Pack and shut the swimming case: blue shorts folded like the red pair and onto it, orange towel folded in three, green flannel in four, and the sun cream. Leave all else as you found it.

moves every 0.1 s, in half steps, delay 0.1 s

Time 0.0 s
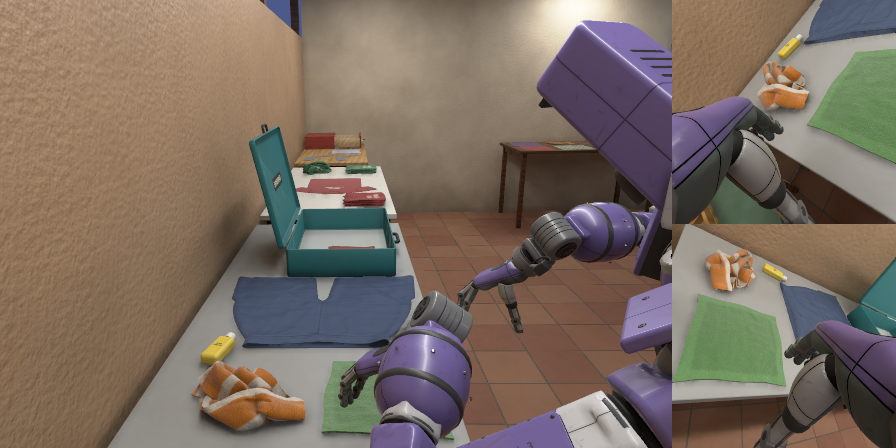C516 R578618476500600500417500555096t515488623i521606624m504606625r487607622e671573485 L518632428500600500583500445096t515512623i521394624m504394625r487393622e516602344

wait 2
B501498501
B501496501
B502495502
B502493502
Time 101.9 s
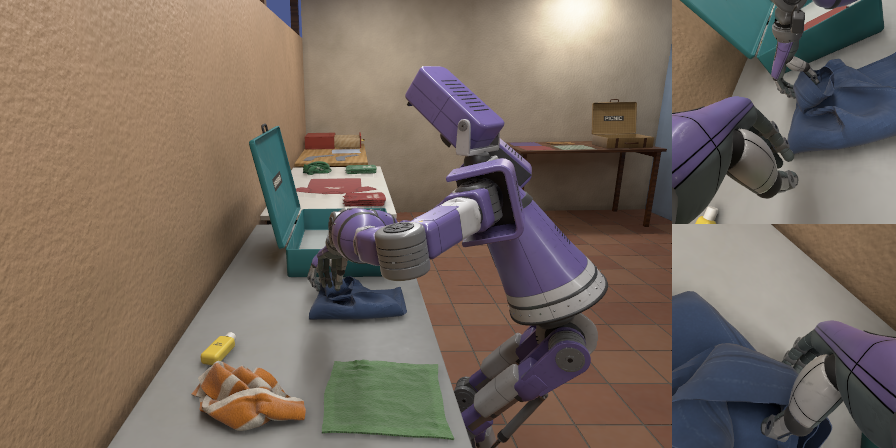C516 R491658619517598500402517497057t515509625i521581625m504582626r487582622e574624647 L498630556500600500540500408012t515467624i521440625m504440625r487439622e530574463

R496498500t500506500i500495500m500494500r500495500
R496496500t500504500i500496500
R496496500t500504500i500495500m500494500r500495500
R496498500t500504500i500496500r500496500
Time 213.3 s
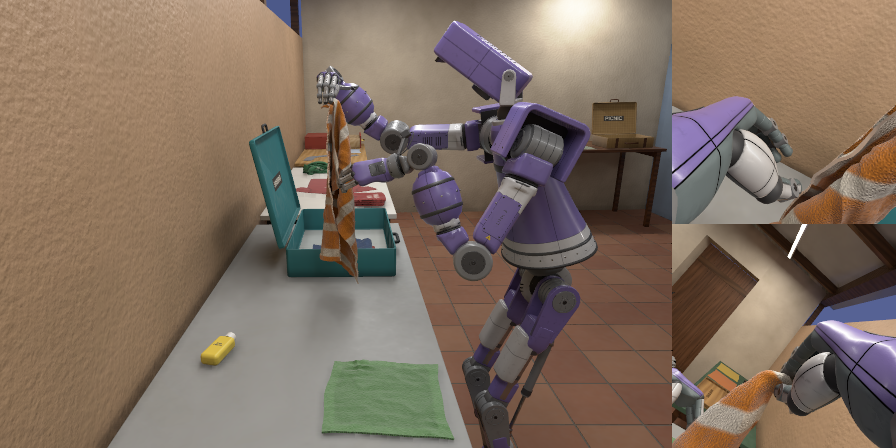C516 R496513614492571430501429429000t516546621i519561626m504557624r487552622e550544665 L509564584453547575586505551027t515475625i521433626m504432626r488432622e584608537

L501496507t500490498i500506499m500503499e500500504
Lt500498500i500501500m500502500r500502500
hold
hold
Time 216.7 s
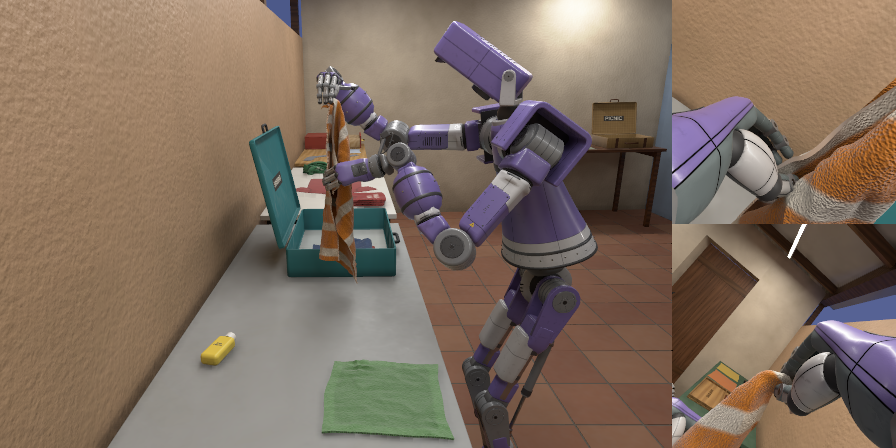C516 R496513614492571430501429429000t516546621i519561626m504557624r487552622e550544665 L497565599450542575583500555020t515471624i521435626m504436626r488435622e572599533

Lt500497500i500504500m500503500r500503500
L499500502t500493498i500505499m500502499r500507500
L500500504t500498500i500503500m500502500r500502500
L499500506t500496500i500505500m500505500r500506500
Lt500498501r500506500
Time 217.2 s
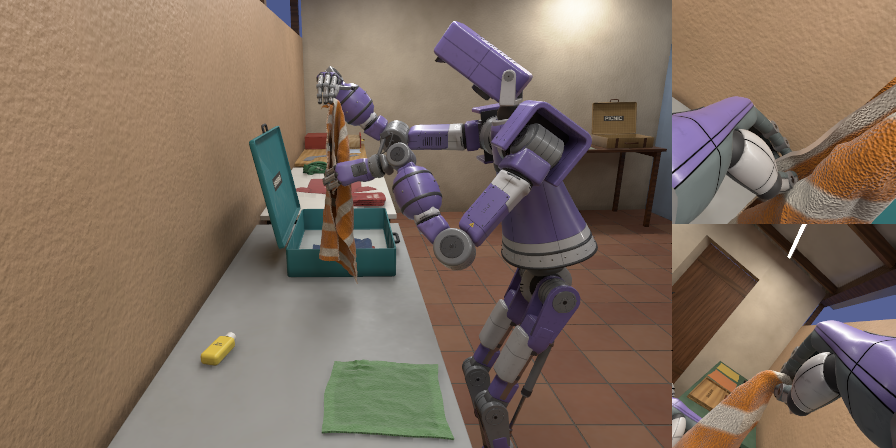C516 R496513614492571430501429429000t516546621i519561626m504557624r487552622e550544665 L497565600450542575583500555013t515466624i521439625m504438625r488440622e572599533

L500500504t500497500i500506500m500505500
Lt500496500i500506500m500505500r500506500
Lt500496500i500506500m500505500r500506500
Lt500496500i500507499m500506500r500506500
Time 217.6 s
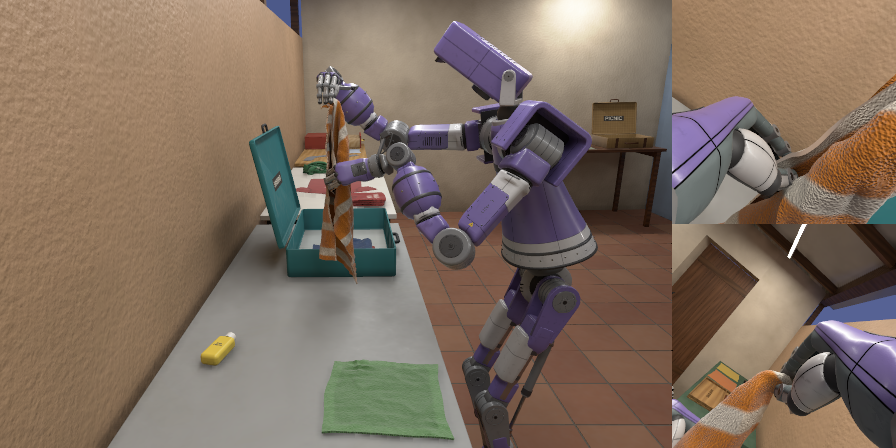C516 R496513614492571430501429429000t516546621i519561626m504557624r487552622e550544665 L497565601450542575583500555004t515464624i521445626m504444626r488446622e572599534

Lt500495500i500507498m500506500r500505499
Lt500493500m500506500
Lt500490497i499508497m500503498
Lt502476490i497515493m501507495
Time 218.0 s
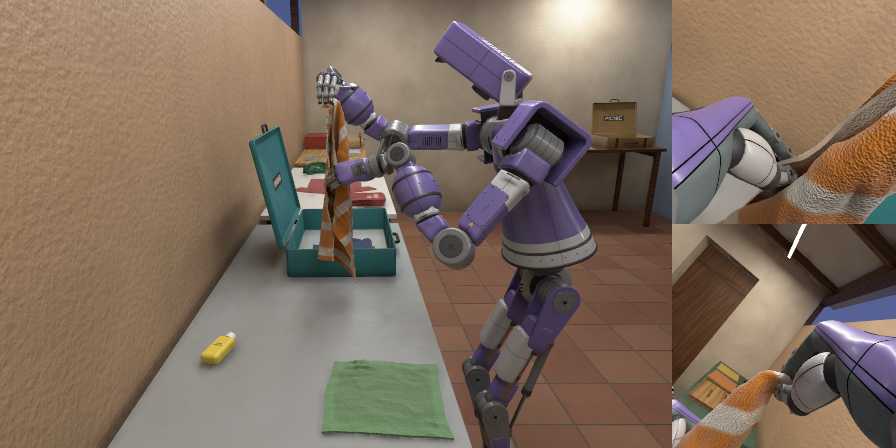C516 R496513614492571430501429429000t516546621i519561626m504557624r487552622e550544665 L497565601450542575583500555000t515463626i522449626m504449627r488453621e572599534

Lt504464482i496523489m501511493
Lt505461480i498524488m501512494
Lm502512494
hold
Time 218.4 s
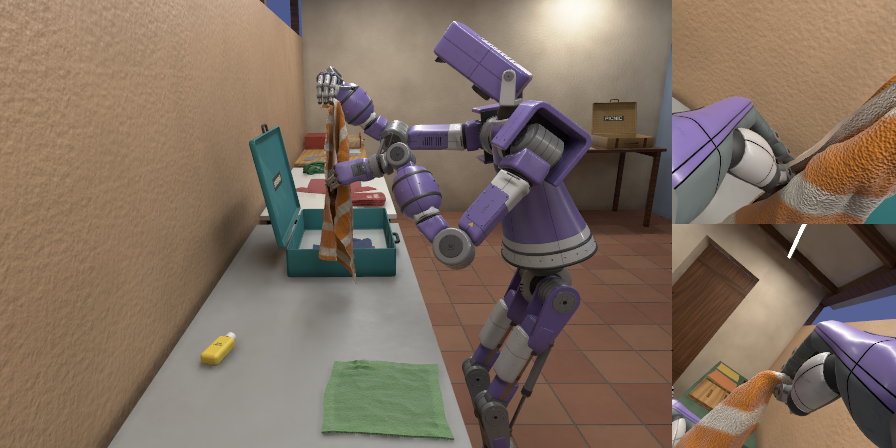C516 R496513614492571430501429429000t516546621i519561626m504557624r487552622e550544665 L497565601450542575583500555000t514461625i521449626m502451625r488453621e572599534

hold
hold
hold
hold
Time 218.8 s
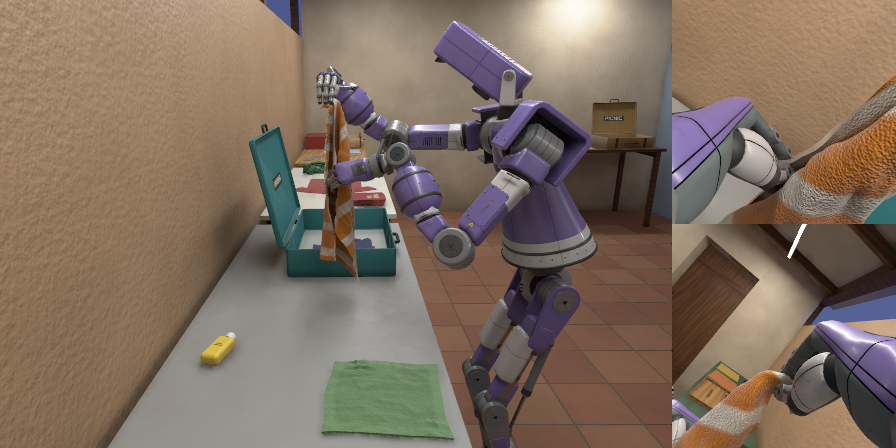C516 R496513614492571430501429429000t516546621i519561626m504557624r487552622e550544665 L497565601450542575583500555000t514460625i521449626m502451625r488453621e572599534

hold
hold
hold
hold
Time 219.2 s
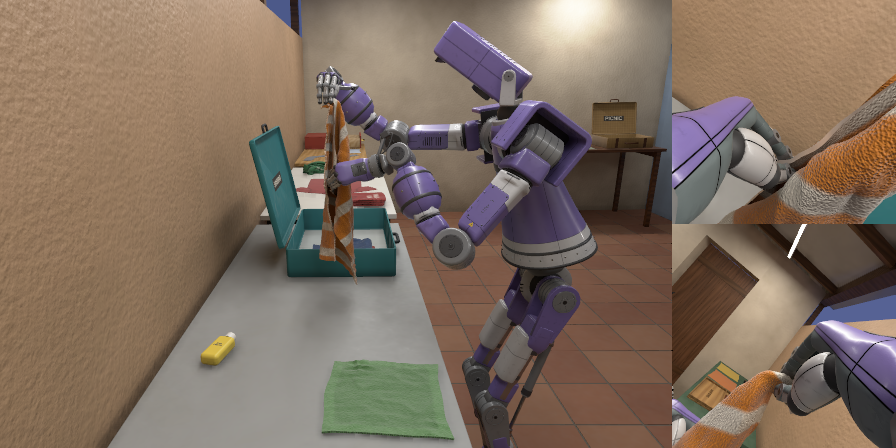C516 R496513614492571430501429429000t516546621i519561626m504557624r487552622e550544665 L497565601450542575583500555000t514460625i521449626m502451625r488453621e572599534

hold
hold
hold
hold
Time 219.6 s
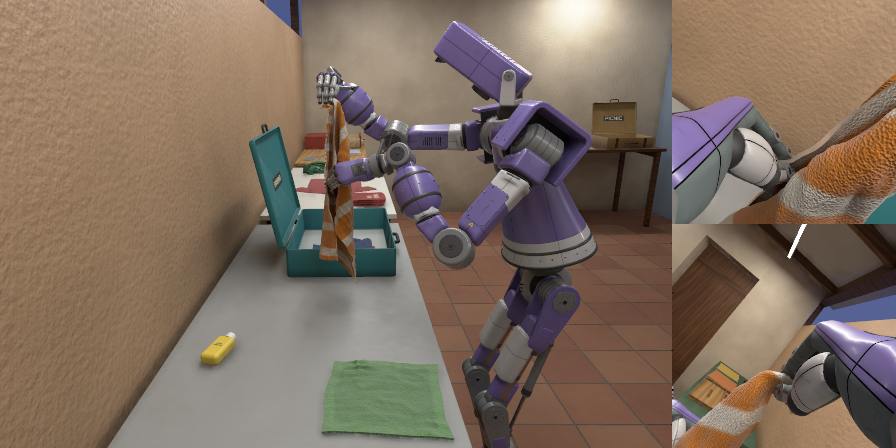C516 R496513614492571430501429429000t516546621i519561626m504557624r487552622e550544665 L497565601450542575583500555000t514460625i521449626m502451625r488453621e572599534

hold
hold
hold
hold
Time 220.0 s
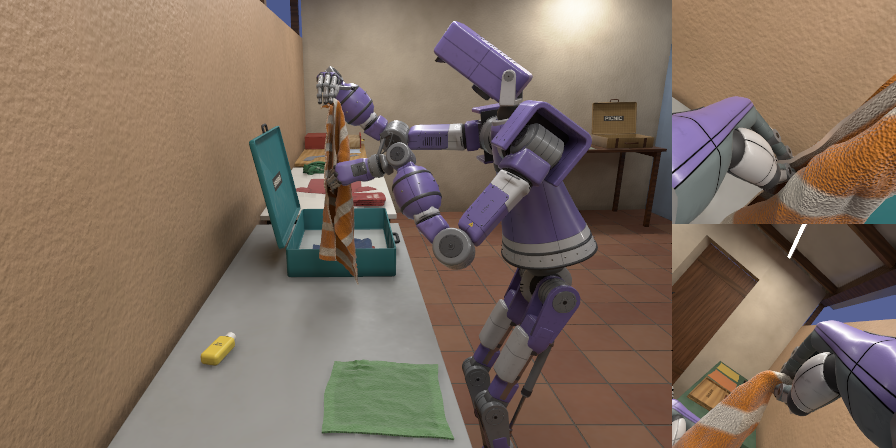C516 R496513614492571430501429429000t516546621i519561626m504557624r487552622e550544665 L497565601450542575583500555000t514460625i521449626m502451625r488453621e572599534

hold
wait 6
R507506504500512500500 L504490493490500502500
R513512506498524499500 L509482487480500504500
R515516510498530499500 L512478484477502506500
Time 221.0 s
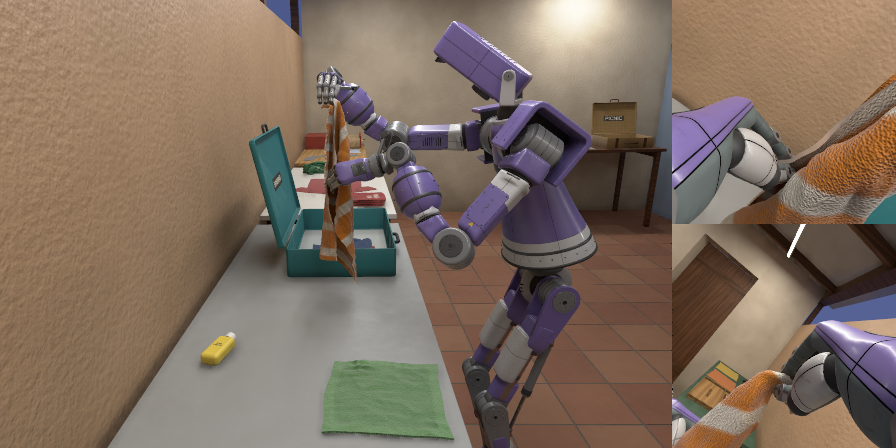C516 R496513615490571430499430429000t516546621i519561626m504557624r487552622e551546666 L497565600449544574583502555000t514460625i521449626m502451625r488453621e571599533

R516516508498530499500 L512478484476502508500
R516514508498528499500 L513478482477502506500
R516514508499528497500 L512478484477502506500
R516514508499528497500 L512478484477502506500
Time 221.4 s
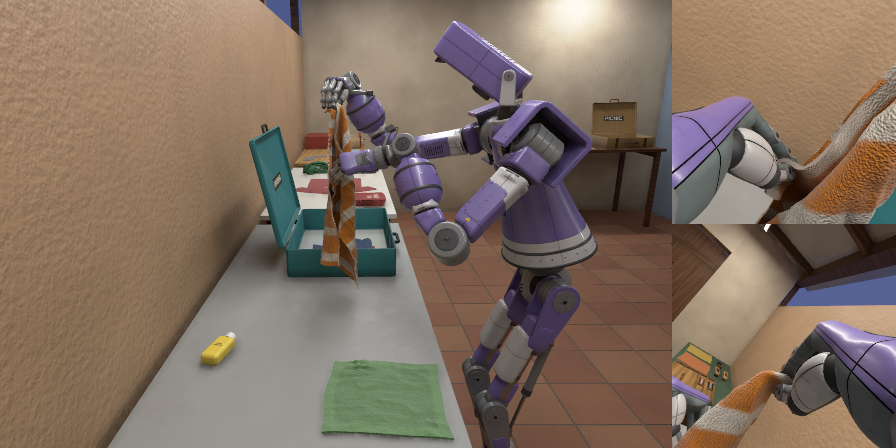C516 R499516617475570433483429432000t516546621i519561626m504557624r487552622e556558674 L500560596448553566583516553000t514460625i521449626m502451625r488453621e567594530

R517516506498530499500 L512478484477500506500
R515516505498530499500 L512478484477500506500e481472480
R515514505498528499500 L511478483477502506500
R515514505498528499500 L511478483477502506500
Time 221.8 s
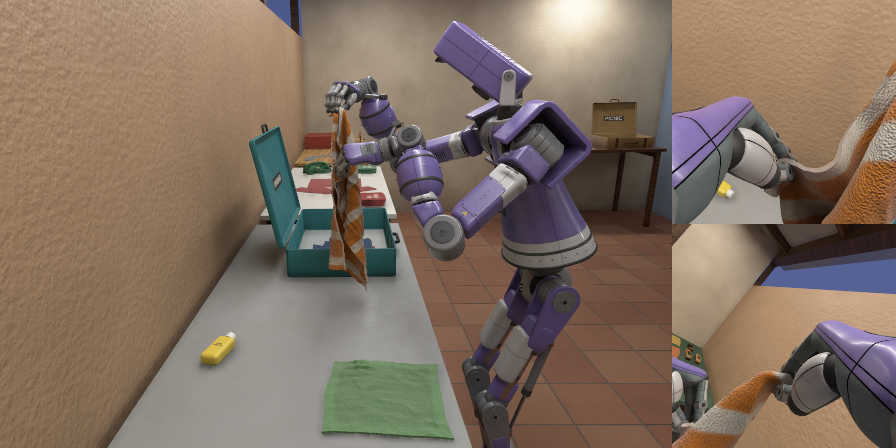C516 R502520618461570440467429438000t516546621i519561626m504557624r487552622e561566680 L502556592445561557583529548000t514460625i521449626m502451625r488453621e564589526

R514516507498528499500 L512478484477502506500
R515516505501528498500 L512478486477502506500
R515514505501530498500 L512480486477502506500
R515514505498530499500 L512480484477502506500
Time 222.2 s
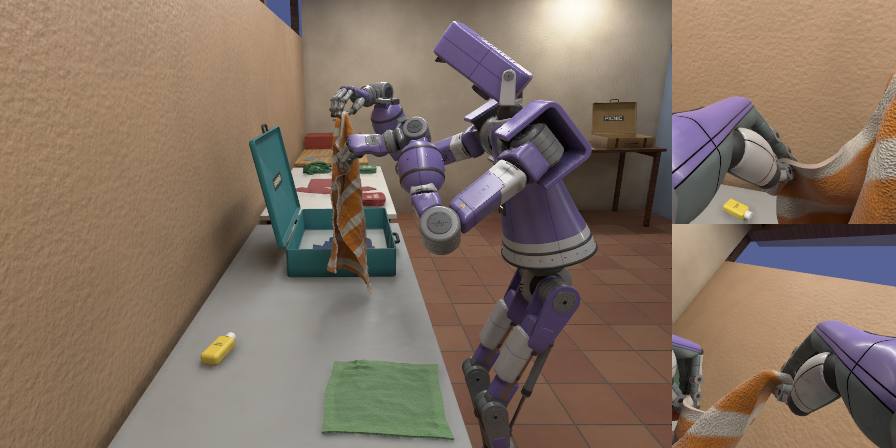C516 R505523620450570449455428447000t515546621i519561626m504557624r487552622e566570684 L505552588443568546581541541000t514460625i521449626m502451625r488453621e560583523

R515514505498528499500 L512480484477502506500
R515516505501528498500 L512480484477502506500
R513514504501530498500 L512480486477502506500
R513514504498530499500 L512480486477502506500
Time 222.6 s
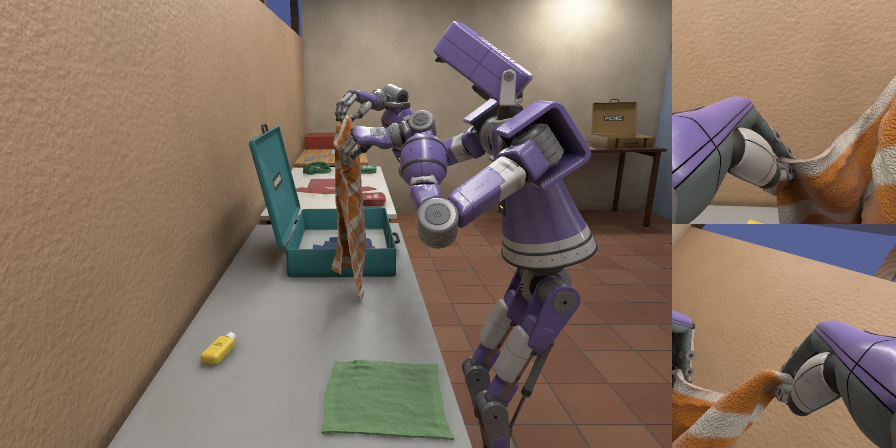C516 R507526621440570460444428458000t515546621i519560626m504557624r487552622e569572686 L507547585440572535580551532000t514460625i521449626m502451625r488453621e558578520

R513516504498530499500 L512478484476502508500
R513516504501528498500 L512480484479502507500e492468480
R515514505501528498500 L512480484477502506500e494468481
R513514504498530499500 L512480484477502506500e495470484
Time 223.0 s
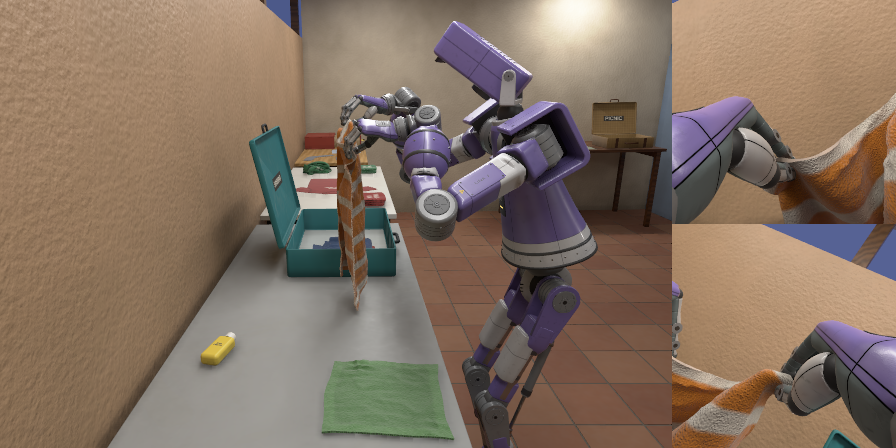C516 R510530623433570474436429473000t515546621i519560626m504557624r487552622e569574685 L510543581436573523577560521000t514460625i521449626m502451625r488453621e556572517

R513514504498530499500 L512478486477502506500
R513516506501528498500m500492496 L512482486477502506500
R513514506501528498500 L512480484479502507500
R512514504499530497500 L512482484479502507500
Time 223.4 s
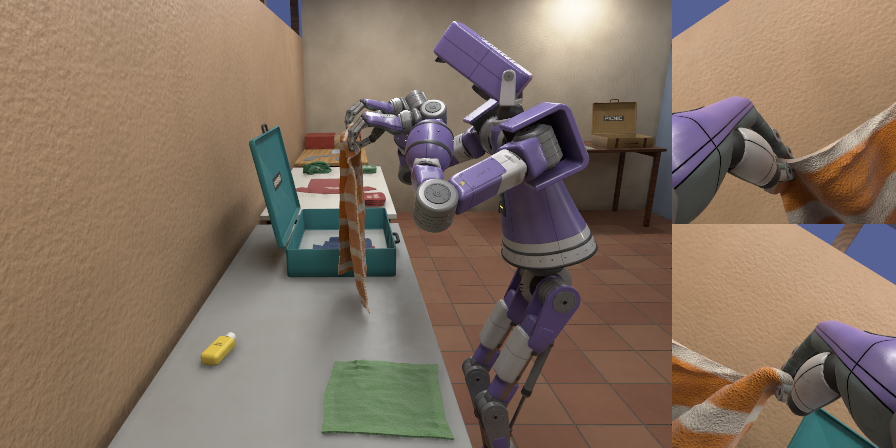C516 R513533625430570488431429488000t515546621i519560626m504557624r487552622e567574682 L512539577432573511574567509000t514460625i521449626m502451625r488453621e555566513

R512512504498528499500i501477491 L512482486479500506500
R508508502500518500500 L506488492485500504500
hold
Rt503524487m501491497 L500500500
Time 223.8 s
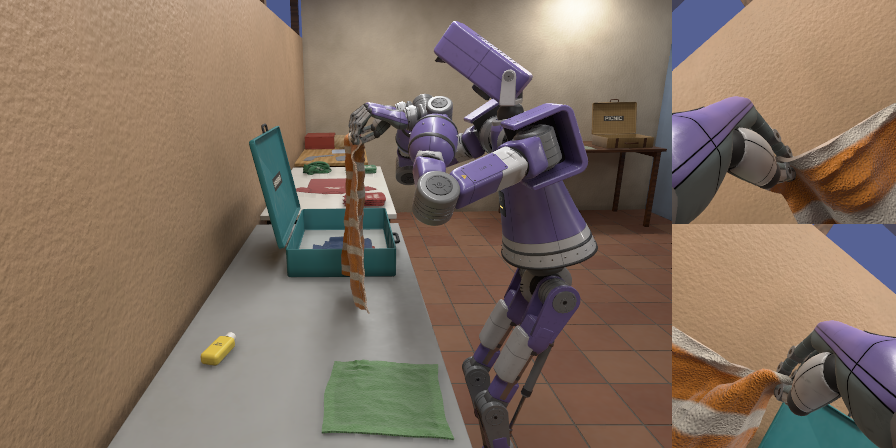C516 R515535626429570501430429502000t516546621i524558626m503557624r487552622e564573678 L514535574429571501571571499000t514460625i521449626m502451625r488453621e554561511

hold
Rm501491496r500499500
Rt503525487i494480491
hold
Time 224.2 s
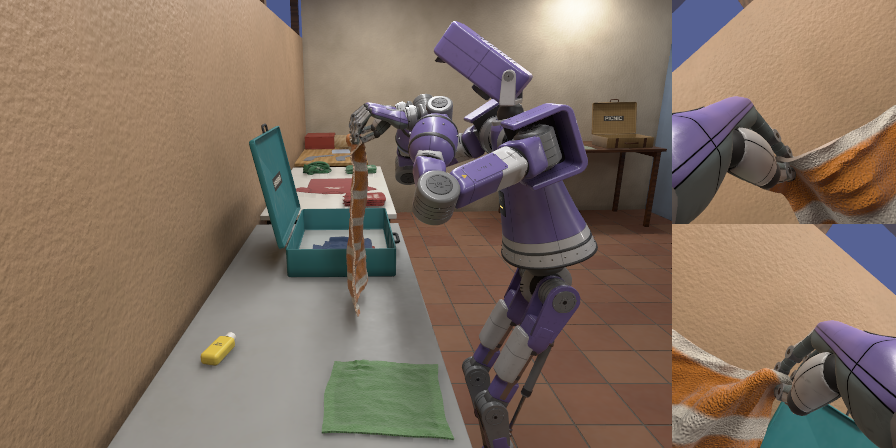C516 R515535626429571501429429502000t516546621i526557626m503556625r487552622e563573677 L514535574429571501571571498000t514460625i521449626m502451625r488453621e555561511

hold
Rt503525486m501491496
Ri493479491r500499500
hold
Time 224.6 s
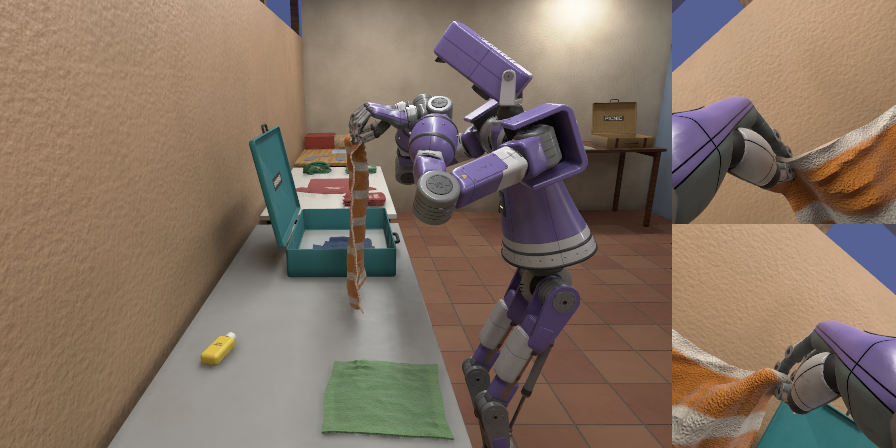C516 R515535626429571501429429501000t516547621i526557626m503556625r487551622e563573677 L514535574429571501571571498000t514460625i521449626m502451625r488453621e555561511

hold
Ri491483492m501490496
hold
hold
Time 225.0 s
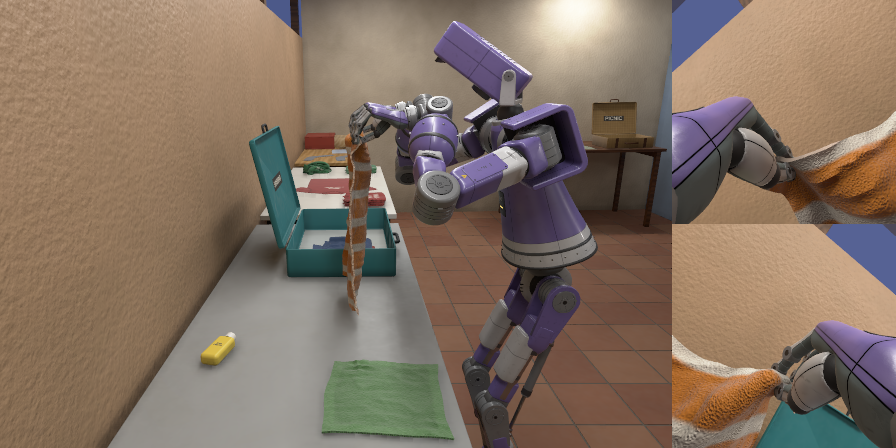C516 R515535626429571501429429501000t516547621i528554625m504556625r487550622e563573677 L514535574429571501571571498000t514460625i521449626m502451625r488453621e555561511

Rt505525486i493482491
hold
Rm501489495
hold
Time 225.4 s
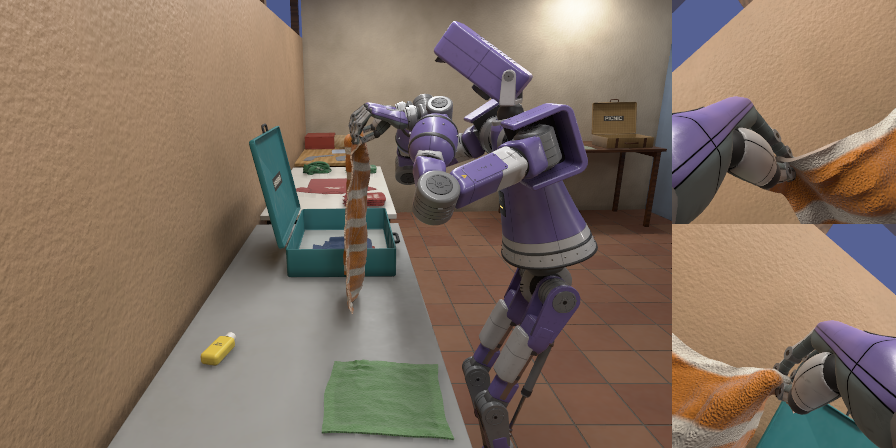C516 R515535626429571501429429501000t515547621i527554625m504557625r487550622e563573677 L514535574429571501571571498000t514460625i521449626m502451625r488453621e555561511

Ri492483492
hold
hold
hold
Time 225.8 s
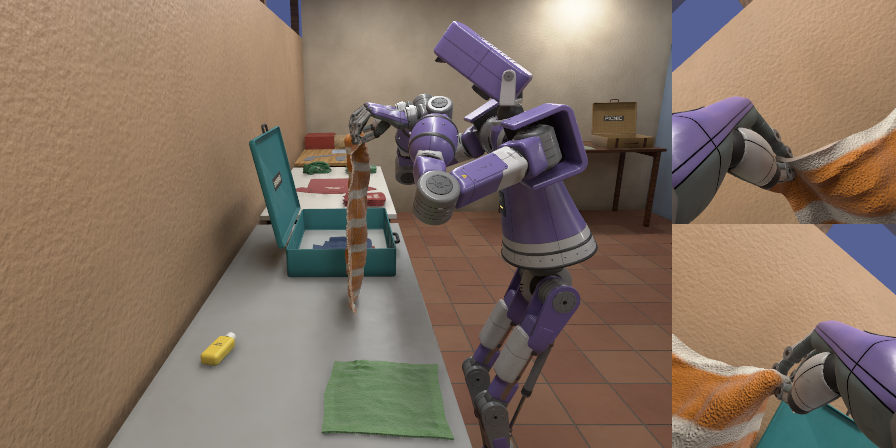C516 R515535626429571501429429501000t515547621i528554625m504557625r487550622e563573677 L514535574429571501571571498000t514460625i521449626m502451625r488453621e555561511

hold
hold
hold
hold
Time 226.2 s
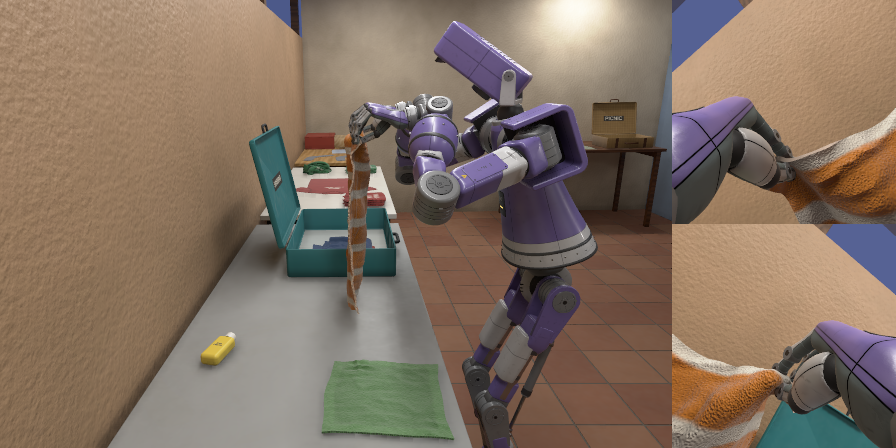C516 R515535626429571501429429501000t515547621i528553625m504557625r487550622e563573677 L514535574429571501571571498000t514460625i521449626m502451625r488453621e555561511

hold
hold
hold
hold
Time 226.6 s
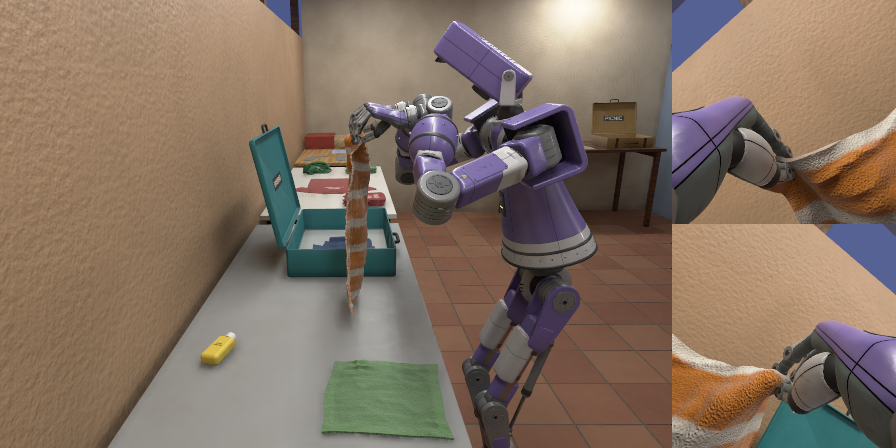C516 R515535626429571501429429501000t515547621i528553625m504557625r487550622e563573677 L514535574429571501571571498000t514460625i521449626m502451625r488453621e555561511

hold
hold
hold
hold
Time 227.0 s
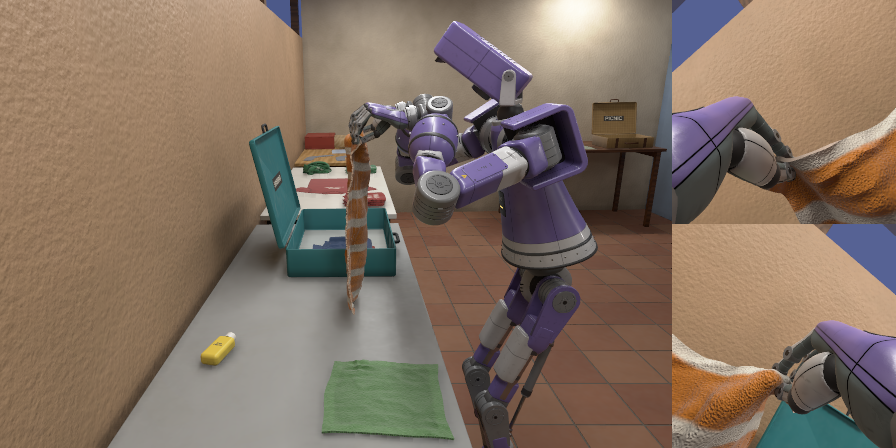C516 R515535626429571501429429501000t515547621i528553625m504557625r487550622e563573677 L514535574429571501571571498000t514460625i521449626m502451625r488453621e555561511

hold
hold
hold
hold
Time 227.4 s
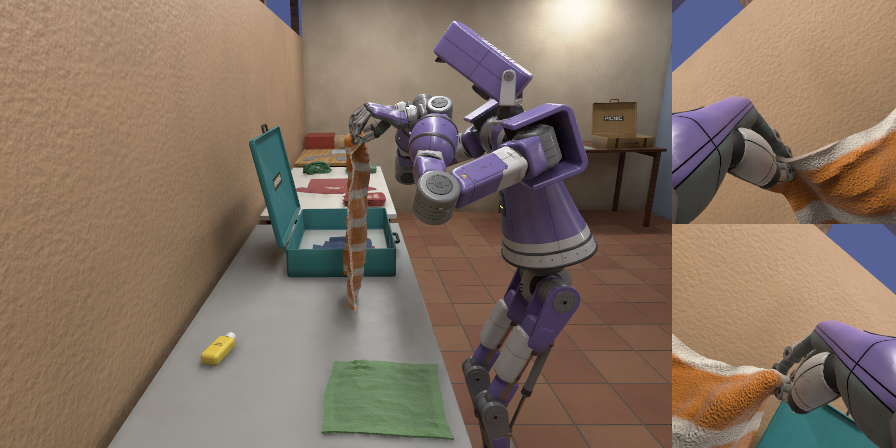C516 R515535626429571501429429501000t515547621i528553625m504557625r487550622e563573677 L514535574429571501571571498000t514460625i521449626m502451625r488453621e555561511

hold
hold
hold
hold
hold
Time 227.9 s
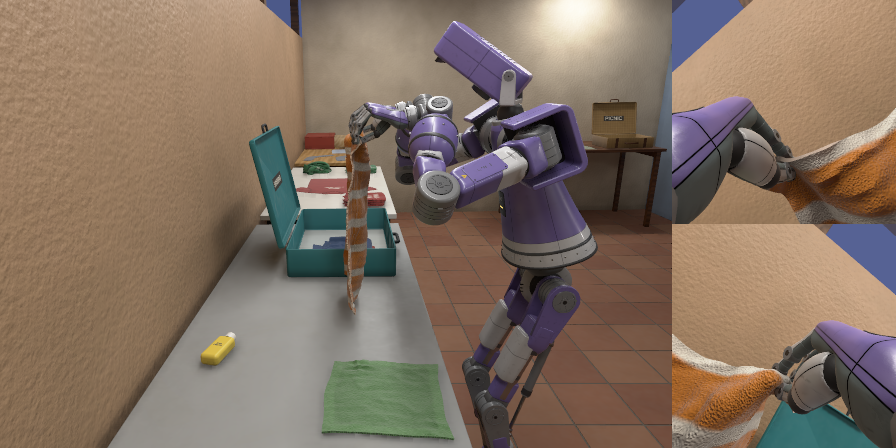C516 R515535626429571501429429501000t515547621i528553625m504557625r487550622e563573677 L514535574429571501571571498000t514460625i521449626m502451625r488453621e555561511

hold
hold
hold
hold
hold
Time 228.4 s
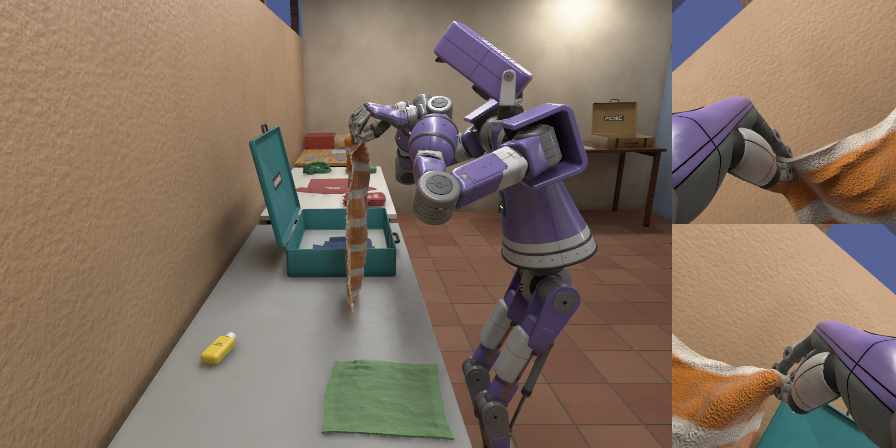C516 R515535626429571501429429501000t515547621i528553625m504557625r487550622e563573677 L514535574429571501571571498000t514460625i521449626m502451625r488453621e555561511

hold
hold
hold
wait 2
R496520505 L495520496
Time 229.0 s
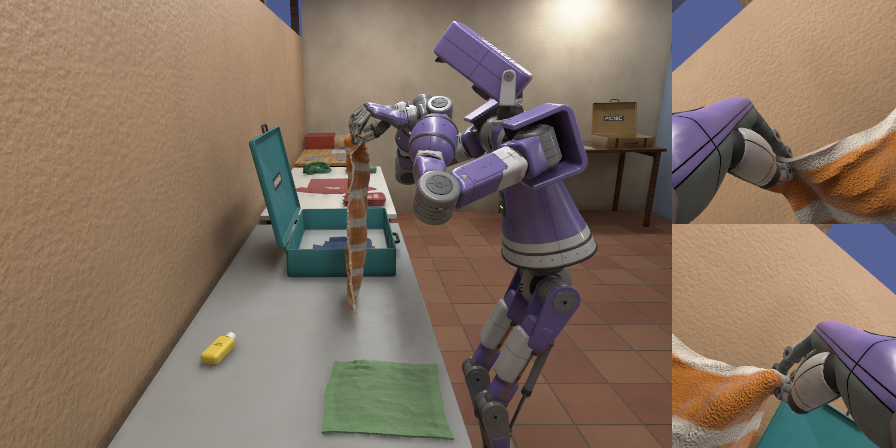C516 R515535626429571501429429501000t515547621i528553625m504557625r487550622e563573677 L514535574429571501571571498000t514460625i521449626m502451625r488453621e555561511

R489540508 L489540490
R484548510 L485548490
R480546508 L483546494e526526475
R478544505 L477544497e523522480
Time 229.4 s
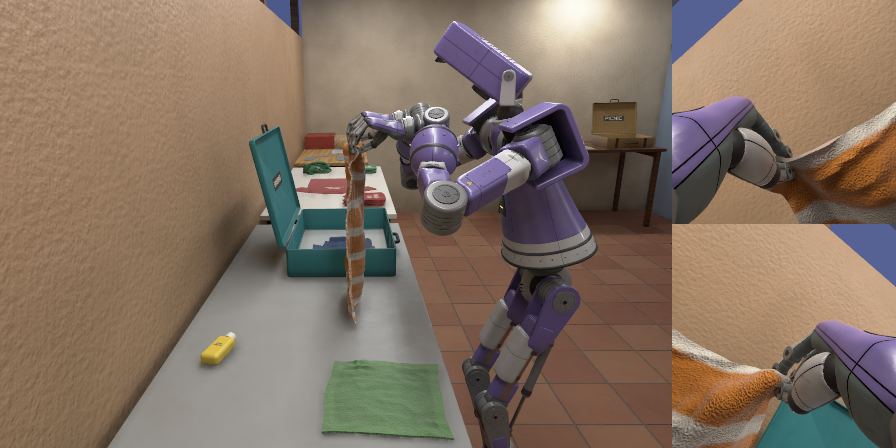C516 R513543628429571501429429501000t515547621i528553625m504557625r487550622e568578680 L512543572429571501571571498000t514460625i521449626m502451625r488453621e558566507

R474542503 L471542499e520520486
R468540502 L467540499
R463536502 L464536500
R460530500 L460528500
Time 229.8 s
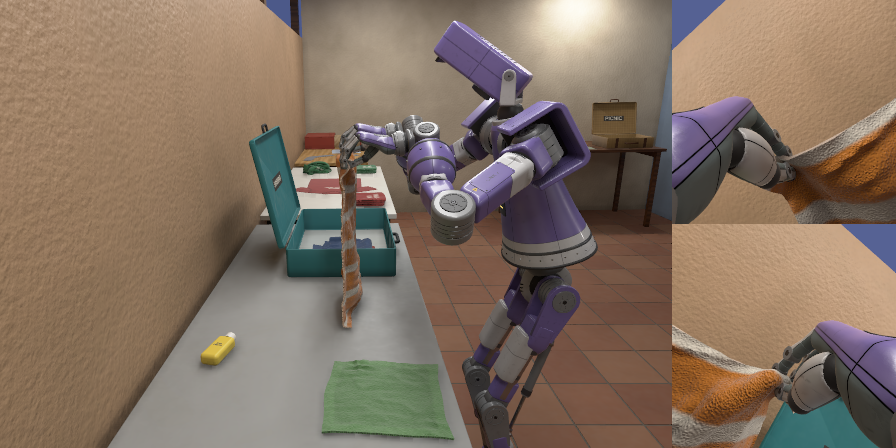C516 R506552628429571501429429501000t515547621i528553625m504557625r487550622e575584683 L505552572429571501571571498000t514460625i521449626m502451625r488453621e563570504

R457524501 L457524501
R455524500e503502499 L457524501
R455524500e500502500 L457526501
R457524501 L457526501
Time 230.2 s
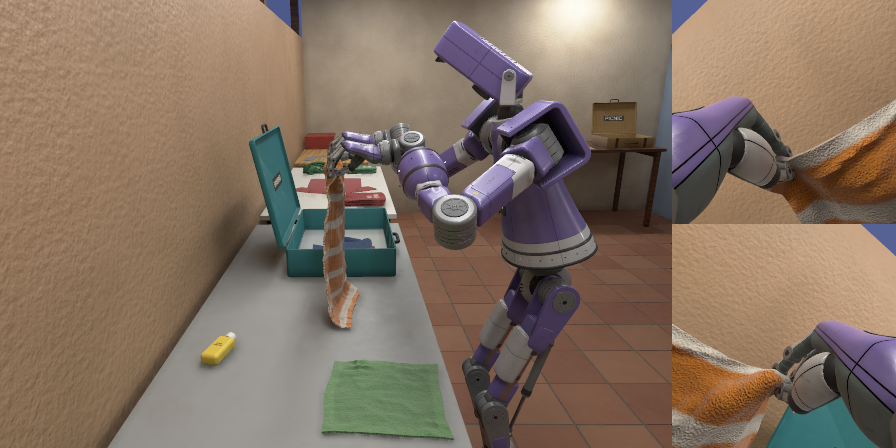C516 R498557628429571501429429501000t515547621i528553625m504557625r487550622e576585683 L497557572429571501571571498000t514460625i521449626m502451625r488453621e564573504

R460528500 L458526499
R460528500 L458526499
R458528499 L460528500e500504504
R458528499 L459530502e500502504
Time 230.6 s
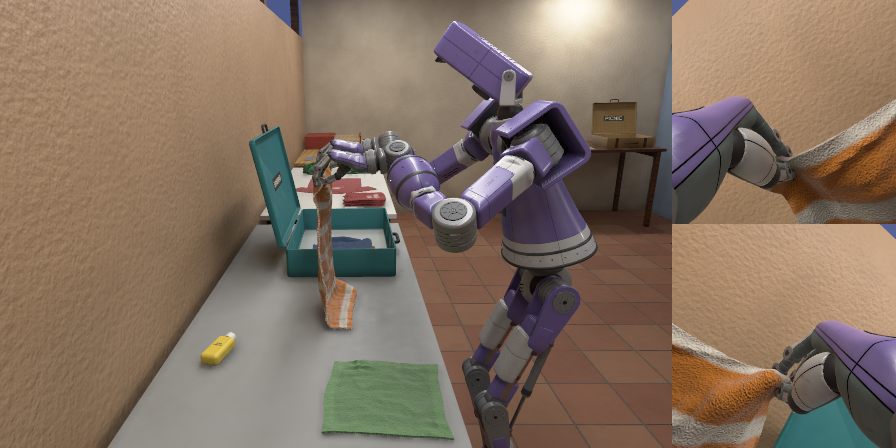C516 R488564629429571502429429501000t515547621i528553625m504557625r487550622e576587681 L487564572430571501571570498000t514460625i521449626m502451625r488453621e564575505

R460528500 L460528500e498506508
R462530501 L460530500e497508510
R460532500 L460530500
R460528500 L460528500
